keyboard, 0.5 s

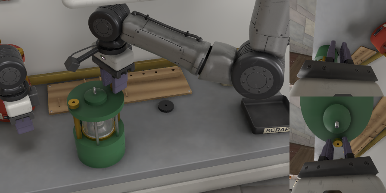R -76 583 732, 0 100 0, -68 0 74, 29. L -295 655 662, 0 100 1, -41 -1 91, 16. Base. Camera 786, 0 65 76, 100 0 0

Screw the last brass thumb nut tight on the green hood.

R> f5 q7 x12
